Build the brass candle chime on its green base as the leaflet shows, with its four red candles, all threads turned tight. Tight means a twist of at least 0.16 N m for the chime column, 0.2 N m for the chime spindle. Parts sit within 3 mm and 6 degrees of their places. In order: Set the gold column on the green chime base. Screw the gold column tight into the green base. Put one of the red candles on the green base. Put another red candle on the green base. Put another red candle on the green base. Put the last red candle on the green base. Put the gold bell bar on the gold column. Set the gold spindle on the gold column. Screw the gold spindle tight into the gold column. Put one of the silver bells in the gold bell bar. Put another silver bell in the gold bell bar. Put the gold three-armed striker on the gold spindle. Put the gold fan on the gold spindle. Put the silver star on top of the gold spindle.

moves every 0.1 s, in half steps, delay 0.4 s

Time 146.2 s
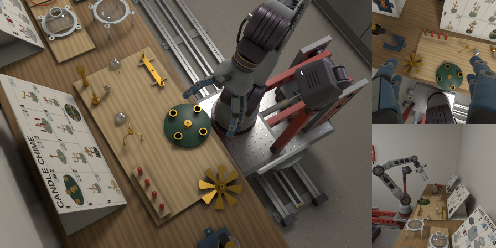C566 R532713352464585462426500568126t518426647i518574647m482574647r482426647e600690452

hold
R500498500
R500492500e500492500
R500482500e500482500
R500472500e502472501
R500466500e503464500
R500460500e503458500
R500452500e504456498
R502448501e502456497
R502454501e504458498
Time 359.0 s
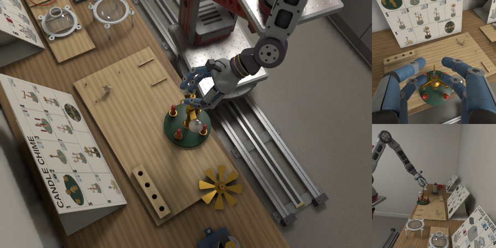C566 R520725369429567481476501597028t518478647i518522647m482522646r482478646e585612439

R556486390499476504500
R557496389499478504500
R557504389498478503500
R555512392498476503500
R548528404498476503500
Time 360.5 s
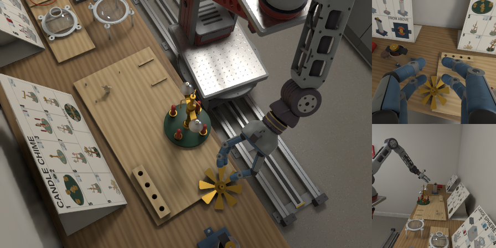C566 R546731318443560444430500571028t518478647i518522647m482522646r482478646e591625417

R500582500497486500500
R499566502499488502500
R499546502499490502500
R500524500
R500508500
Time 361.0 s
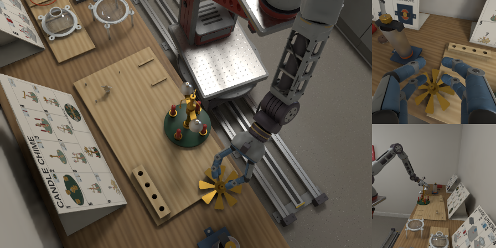C566 R546754318450559436421500561028t518478647i518522647m482522646r482478646e586637406

hold
hold
hold
R505506493508500506500
R510512490516498512500
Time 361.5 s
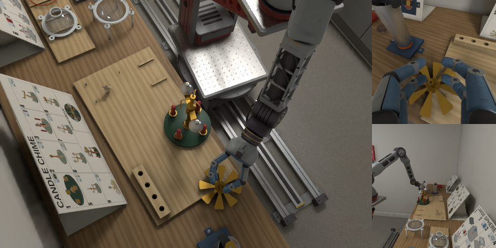C566 R546765318454558432417500555028t518478647i518522647m482522646r482478646e583644400

R514520488521498515500
R513524489521500515500
R508534496515500510500
R500534503
R498522503
hold
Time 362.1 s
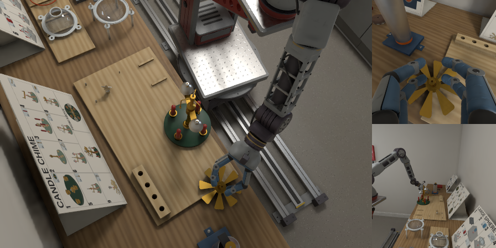C566 R547767316451561437417488554028t518478647i518522647m482522646r482478646e585646398

hold
Rt500502500i500498500m500499500r500501500
Rt500505500i500495500m500495500r500504500
Rt500505500
Rt500505500i500495500m500495500r500504500
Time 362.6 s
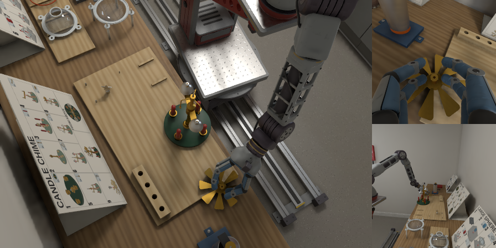C566 R548774316448562441417481553028t518478647i518522647m482522646r482478646e587651395

Rt500505500i500495500m500495500r500504500
Rt500505500i500495500m500495500r500504500
Rt500505500i500495500m500495500r500504500
Rt500505500i500495500m500495500r500504500
Rt500505500i500495500m500499500r500501500
Rt500505500i500495500r500499500
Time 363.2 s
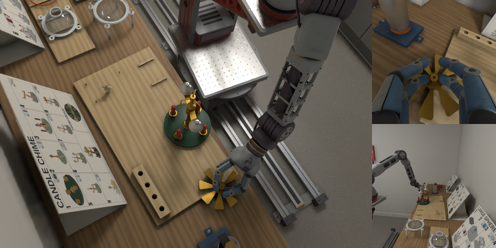C566 R548774316448562441417481553013t518486647i518515647m482515647r482483646e587651395

Rt500505500i500495500
Rt500501499i500498499m500496499r500503499
Rt500503498i500494497m500491497r500509498
Rt500505496i500491495m500488495r500512496
Rt500506497
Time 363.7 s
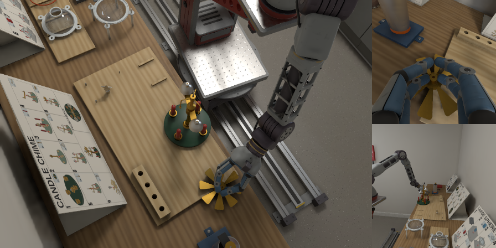C566 R548774316448562441417481553000t518493647i518508647m482514647r482484647e587651395

Rt500502499i500497499m500494498r500505498
hold
R500496500
R500474500
R500446500
R500414500498506499500
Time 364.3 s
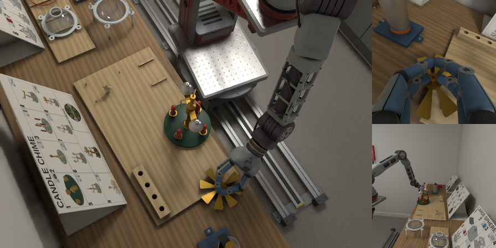C566 R548774316448562441417481553000t518494646i518507646m482512647r482485647e587651395

R500394500497510498500
R501376498497512498500
R500370500495514497500
R499366502495516497500
R492366504495516497500
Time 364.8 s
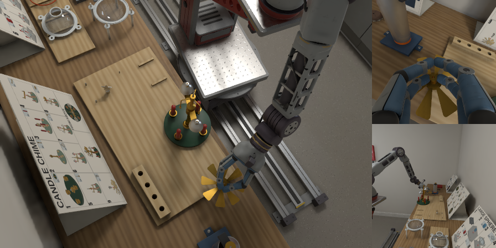C566 R548760316447562442419482555000t518494646i518507646m482512647r482485647e588643400

R469376512495518497500
R441392527492520497500
R414426542492518497500
R396456553494518498500
R396480573494518498500
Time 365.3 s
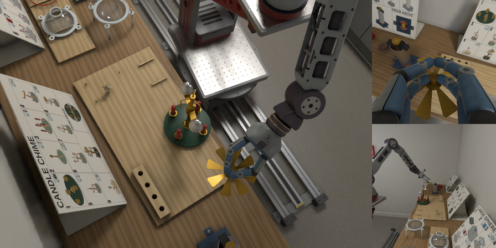C566 R546724317441561446426488566000t518494646i518507646m482512647r482485647e592624418

R414488593492518497500
R446490614493518500500
R480492625493516500500
R505492624494516498500
R513494612496514499500
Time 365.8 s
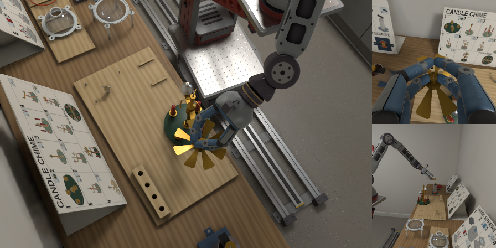C566 R522709332434559453439494579000t518494646i518507646m482512647r482485647e586616431

R513496585497510500500
R508498557498508499500
R504500525
R501500508
hold
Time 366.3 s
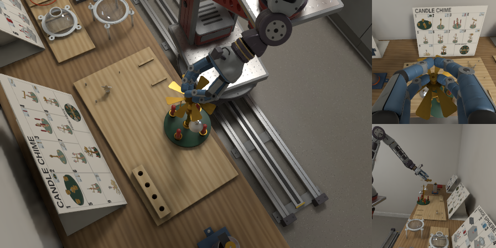C566 R519708364429557459450500586000t518494646i518507646m482512647r482485647e588607451

hold
R501500498
hold
R503502500500496503500
R506506499501492506500
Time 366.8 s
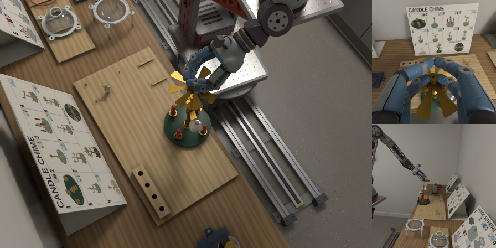C566 R519708369428557460452501588000t518494646i518507646m482512647r482485647e590605456

R506512499499492504500
R503516500
R502512501499498502500
hold
hold
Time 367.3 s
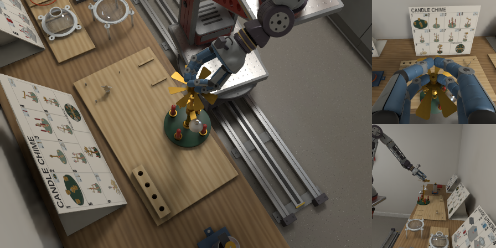C566 R520708369428556458449499586000t518494646i518507646m482512647r482485647e590605455

hold
hold
hold
hold
hold
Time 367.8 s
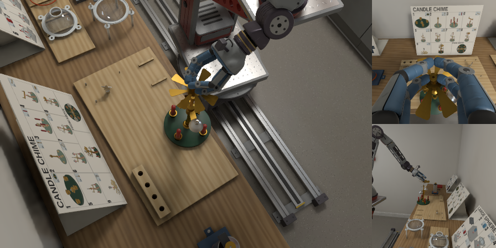C566 R520711369429555457448499585000t518494646i518507646m482512647r482485647e589606454

R500500500
R500504500t500501499
R500510500i500497498
R500512500t500502499
R500510500
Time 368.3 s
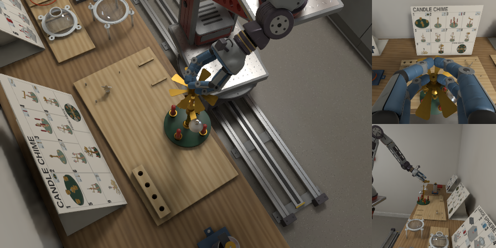C566 R520710369429555457448499585000t518494646i518507646m482512647r482485647e589606454

R500510500i500497499
R500512500
R500512500
R500510500
R500510500
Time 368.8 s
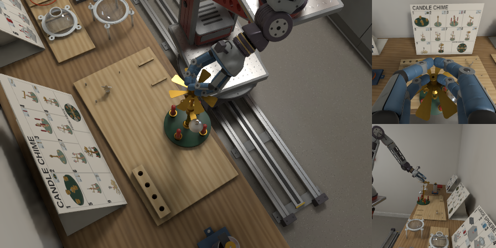C566 R520713369429555457448499585000t518493646i518507645m482512647r482485647e588607452

R501512498
R501512498
R498510499
R500496500
R500492500
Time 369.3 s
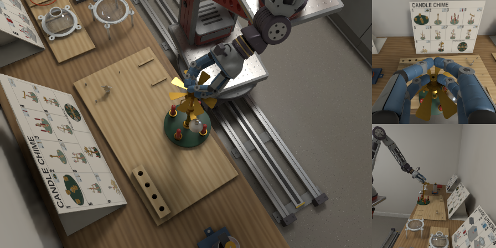C566 R520716369429555457448499585000t518493646i518507646m482512647r482485647e587607450

hold
hold
hold
hold
R500492500
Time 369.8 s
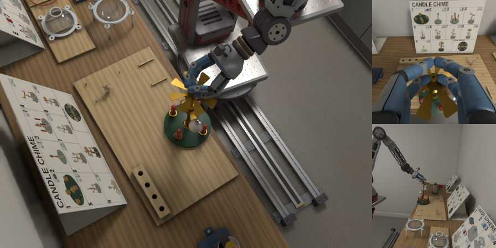C566 R520716369429555457448499585000t518493646i518507646m482513647r482485646e587608449

R498484499
R500478497
R501478498
R500480500
R500482500
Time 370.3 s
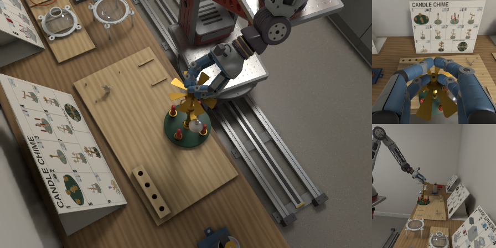C566 R520715369429555457448499585000t518493646i518507646m482513647r482485646e587607450

hold
hold
hold
hold
hold
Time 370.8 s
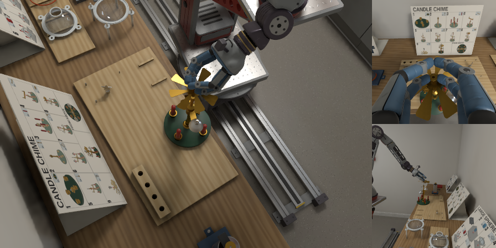C566 R520710369429555456448499585000t518493646i518507646m482512647r482485646e589606454

R500500503498502503500
R501500506497502505500
hold
R502498501499500502500
hold
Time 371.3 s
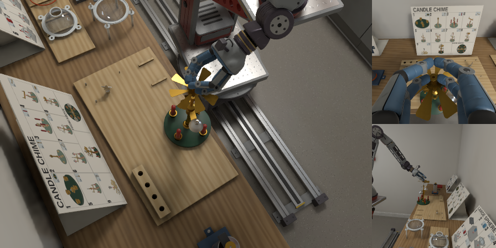C566 R520710369428555457448499585000t518493646i518507646m482512647r482485646e589606454

hold
hold
hold
hold
hold
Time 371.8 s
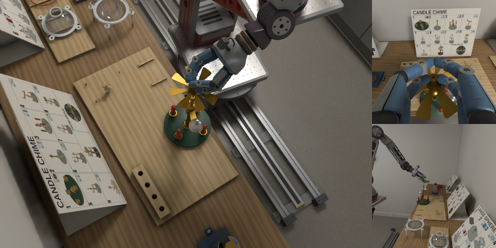C566 R521710370427552456448500586000t518493646i518507646m482512647r482485646e589606454

R500502500
R500508500
R500512500
R500510500
R500510500
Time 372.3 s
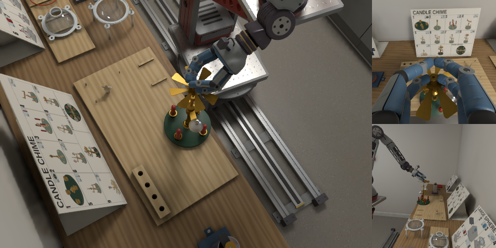C566 R521710370427552456448500586000t518493646i518507646m482512647r482485646e589606454

R500512500
R499512502
R499510502
R500510500
R500510500
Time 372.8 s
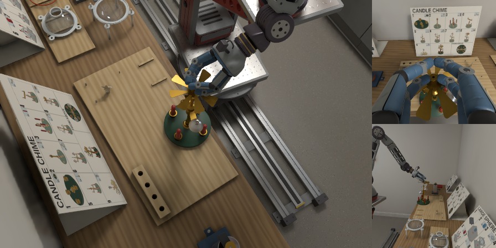C566 R521713370427552456448500586000t518493646i518507646m482512647r482485646e588607452

R500510500
R500512500
R500512500
R500510500
R502510501
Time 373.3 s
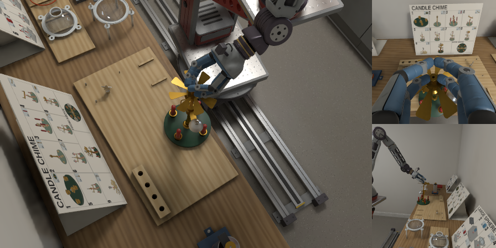C566 R520716370427552456448500586000t518493646i518507646m482512647r482485646e587608449

R502510501
R500510500
R500512500
R500510500
hold
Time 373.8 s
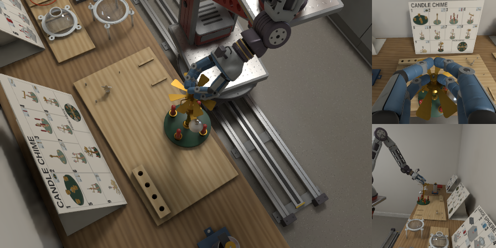C566 R521719370427552456448500586000t518493646i518507646m482512647r482485646e586609447

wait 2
Rt500501500i500499499m500495498r500504499
Rt500494500i500505500m500501499r500500499
Rt500487501i500513501m500507500r500495500
Rt500486501i500514501m500509500r500493500
Ri500511501m500509500r500493501
Rm500505500r500496500
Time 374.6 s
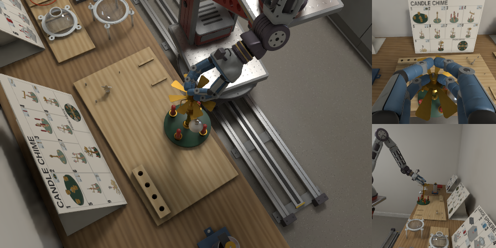C566 R521721370427552456448500586000t518493646i518507646m482512647r482485646e585610445

Rt500498500
hold
hold
hold
R497474500
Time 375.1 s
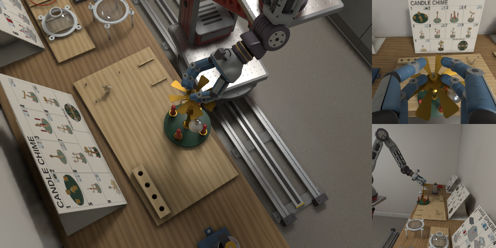C566 R521721370427552456448500586026t518479647i518521647m482522647r482478647e585610445

R487454505500502500500t500503500i500498500m500498500r500501500
R451466521501508498500t500502500
R414494535503514495500t500505498i500493498m500493498r500506498
R389510546502518494500t500501500i500499500m500499500r500501500
R378516551502520494500t500501500i500499500m500499500
R374518553503520492500t500503499i500496499m500496499r500503499
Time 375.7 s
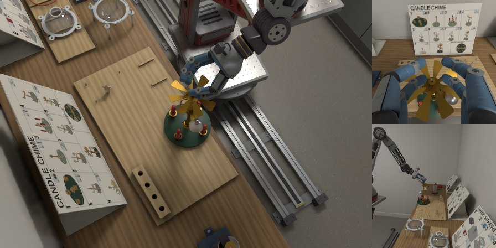C566 R518715371426552457449500586026t518479647i518521647m482521647r482478646e587608449

R377518552503520492500t500500501i500501500m500501500r500501500
R375518551502520494500t500499501r500501501
R378522551502520494500t500498501i500503501
R388534548502522494500m500501501
R399548541502522494500
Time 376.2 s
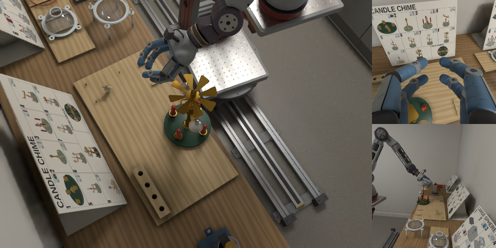C566 R487718384424558471465500594018t518483646i518516646m482517646r482481645e575610449

R425564530502520494500
R451574521502518494500
R474582509501516496500
R488588504501514496500
R498590499501514496500
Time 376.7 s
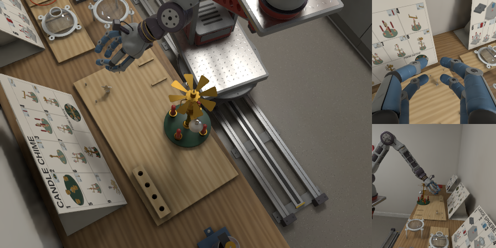C566 R456728396424564487484500599022t518481647i518519647m482519647r482481647e556619446

R501586498500512497500
R503572500500510497500
R500554500500508497500
R500528500
hold
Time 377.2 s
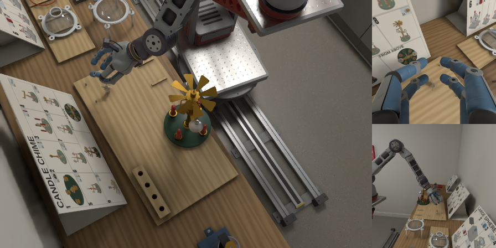C566 R451751398426567498498500600022t518481647i518519647m482519647r482481647e542633436

hold
hold
R502520494
R503542490500498500500
R503546490
R501536496
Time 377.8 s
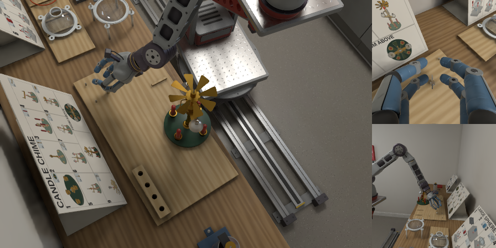C566 R451761399427568502502500600022t518481647i518519647m482519647r482481647e537641431

R498522499
hold
hold
Rt500502500i500498500m500498500r500502500
Rt500506500i500495500m500495500r500506500
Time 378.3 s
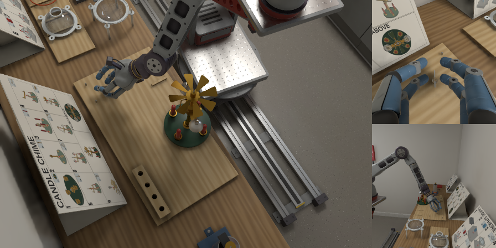C566 R451769397427569501502500600022t518481647i518519647m482519647r482481647e534646428

Rm500495500
Rt500506500i500495500m500495500r500506500
Rt500506500i500495500m500495500r500506500
Rt500506500i500495500m500495500r500506500
Rt500506500i500495500m500494500r500506500
Rt500505500i500495500m500494500r500506500
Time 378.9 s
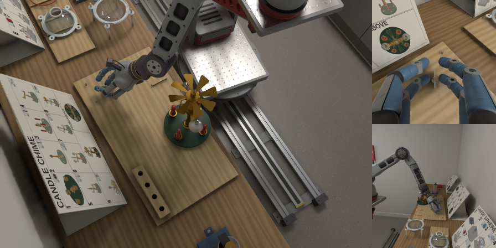C566 R451770397427569501502500600014t518486647i518516647m482515647r482485647e534647428

Ri500495500m500494500
Rt500502499i500498499m500497499r500503499
Rt500505497i500494497m500493496r500508496
Rt500504497i500495497m500494496r500507496
Rt500503498m500494497r500506497
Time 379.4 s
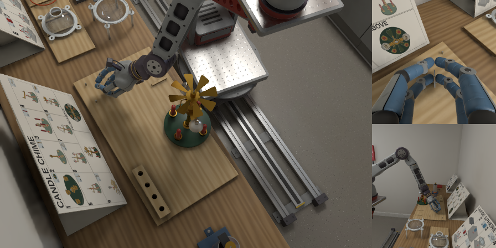C566 R451770397427569501502500600000t518494647i518509647m482509647r482493647e534647428

hold
R500496500
R500476500
R500448500500496503500
R502418501499484512500
R502396501497472522500i500496499
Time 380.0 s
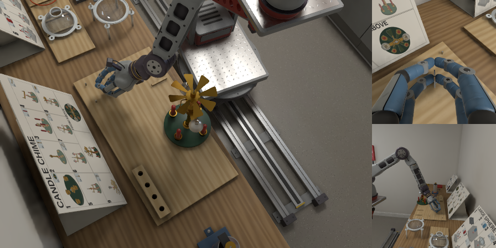C566 R451770397427569501502500600000t518495646i518508646m482508647r482494647e534647428

R502380501490462527500
R506374499488456528500
R523384492487454522500i500496498
R540398482486450517500
R559416473487446511500t500502499
